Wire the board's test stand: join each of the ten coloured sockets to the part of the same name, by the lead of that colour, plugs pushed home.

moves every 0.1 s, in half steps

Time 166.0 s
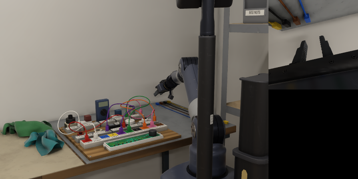C512 R535621741459558571414503449034e564556618

R507550524496510510500
R503532508
R501510501
hold
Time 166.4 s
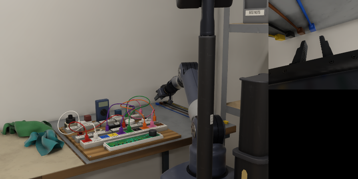C512 R536628743460557571413500451034e564563622

hold
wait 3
R499496496
R499496493
R499496496
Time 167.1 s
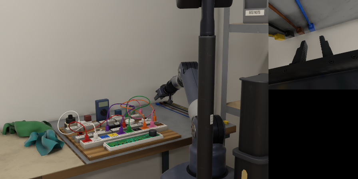C512 R535627743460557572413500451034e564562621

hold
hold
R496510496500502500488
R492522492
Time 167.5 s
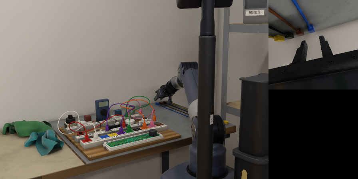C512 R534629742460557572412500452029e563563621

R493528493500502500500
R500524497
R501518499
R501510499
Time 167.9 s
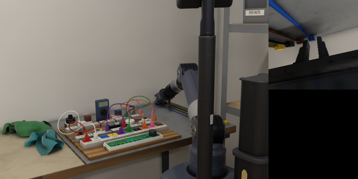C512 R534634742461557572412500452022e563564622

R500506497
R500504497
hold
hold
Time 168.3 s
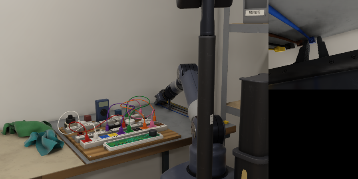C512 R534635742461557572412500452022e563565623

R501498499500500500478
hold
hold
hold
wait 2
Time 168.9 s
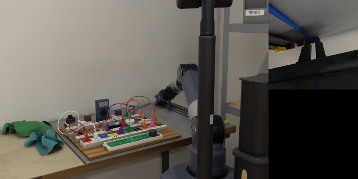C512 R534635742461557572412500452013e563565623

R500478497
R500452497501498499500
R500422497501494493500
R500402497501488487500
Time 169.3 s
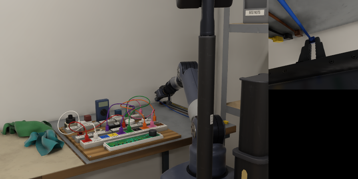C512 R534626742461558571413502450013e563561621

R499390493503484483500
R494390486504480479500
R482400465504478476500
R469414441504476473500
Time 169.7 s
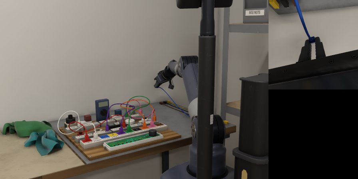C512 R532604739460562567422516439013e563553615

R457430421504474473500
R450448411504472470500
R449466407503472469500
R448476402503470469500
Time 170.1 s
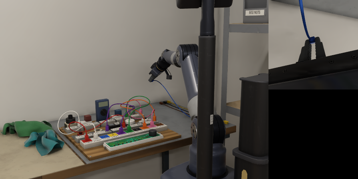C512 R522592721461569561441533426013e559538602

R448482400504470467500
R446486401504468467500
R446490401504468467500
R446492401506468466500
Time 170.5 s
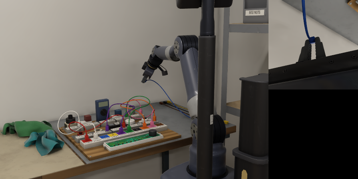C512 R510589700465576555470547417013e555528587

R448492402506468466500
R448490402504466465500
R449490401504466465500
R449490401504466465500
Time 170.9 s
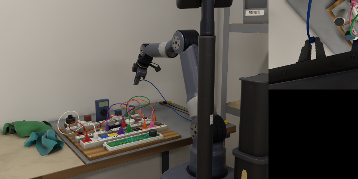C512 R498587679473582551505554416013e552523574

R449490401504466465500
R449492404504468465500
R449492404504468465500
R450490405504468467500
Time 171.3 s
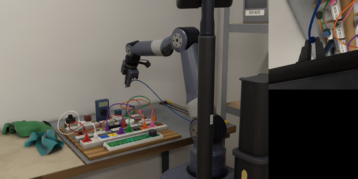C512 R487585658483586549540551424013e550520564

R450490405504468467500
R449492404504468467500
R449494407504470467500
R449494407504470467500
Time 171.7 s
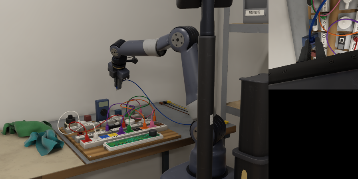C512 R475584637493587549568540439013e547519558

R449496407504472470500
R449500404504472470500
R449508404503472472500
R452514407503474472500
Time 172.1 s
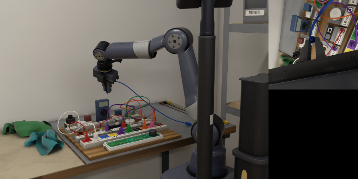C512 R464584617502586551586525456013e541520553

R450524408503474475500
R450536411503476475500
R459554422503478477500
R465570431503480480500
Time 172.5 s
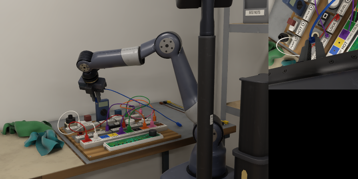C512 R453592597508583555596508473013e531524549

R474586452501486484500
R484598470501490490500
R493596487
R497588494
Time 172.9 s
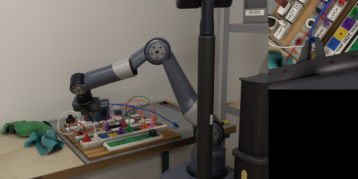C512 R449612590511581557598500481013e521529547

R489556503
R480526506
R483506506
R489500503
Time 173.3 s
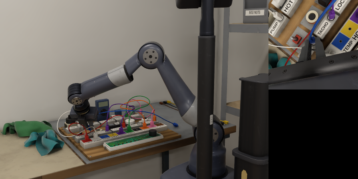C512 R446620590511582557598500481013e515533548

R496498501500500500500
hold
hold
hold
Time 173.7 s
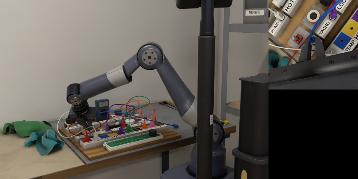C512 R445620590511582557598500481013e515533548

hold
R504498501
hold
R503498503
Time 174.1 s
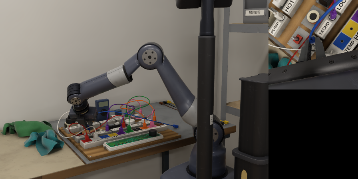C512 R445620591511582557598500481013e515533548

hold
hold
R501508499
R503518497
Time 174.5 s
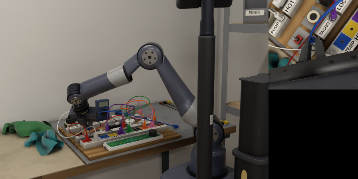C512 R445621591511582557598500481013e515533548

R501518499
R503514500
R503514500
R503514500
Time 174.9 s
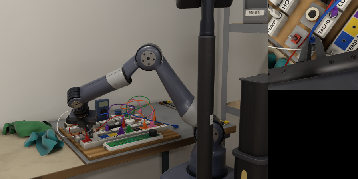C512 R445624591511582557598500481013e513534548

R503514500
hold
R501510501497500500500
hold
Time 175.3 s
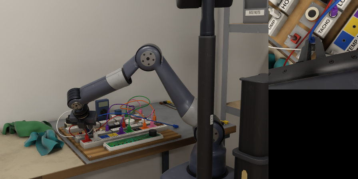C512 R445624590511581557598500481013e513534548

hold
R501512501
R501518501
R501522501
R501526501
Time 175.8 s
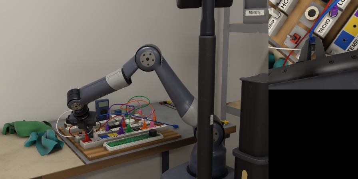C512 R445625590511581557598500481013e512535548

R501522501
hold
hold
R501518501
R501510501
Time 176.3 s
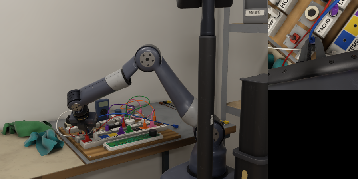C512 R445626590511581558598500481013e512535548

R501502501496500501510
R501500501
hold
hold
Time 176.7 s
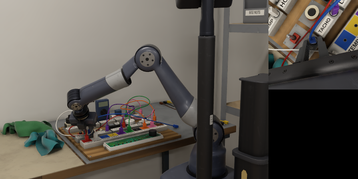C512 R445626591511582556598500481023e513535548

hold
hold
R503498500
hold
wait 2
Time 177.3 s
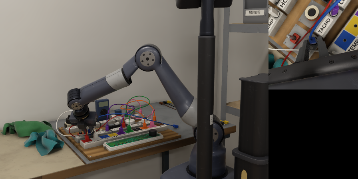C512 R445626591511582556598500481023e513535548

R500482489
R499462479499498499500
R499428476497490494500
R503404480494482489500
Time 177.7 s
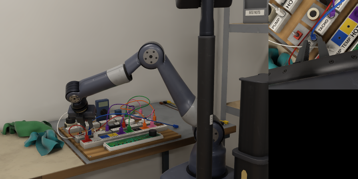C512 R444615587510583555599497486023e516532547

R516394493490476484500
R534400508486470480511
R561418524484464479500
R585440534484460476500
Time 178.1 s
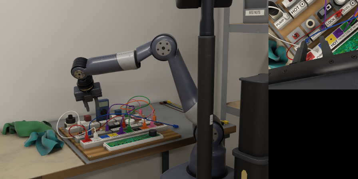C512 R453595589510586549598483510034e528525547

R599460537483458475500
R602472539482456473500
R599480539483456472500
R595484538483458472500
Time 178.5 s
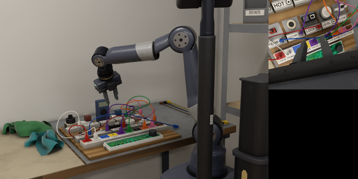C512 R475589598513590541584468544034e545518548

R595486538483458472500
R593486537482456473500
R591486534483456475500
R589488535484458473500
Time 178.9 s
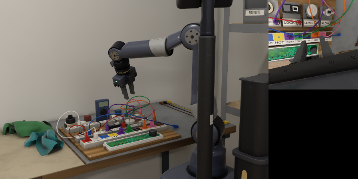C512 R494587606519592534558462572034e557516547

R591490537483456472500
R588492537483456472500
R591494537483458472500
R592500538483458472500
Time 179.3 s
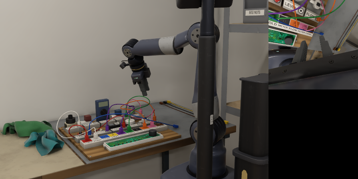C512 R514585614527592529524464590034e564515545

R589508538484458473500
R591516539483456472500
R589528538483456472500
R588544537483456475500
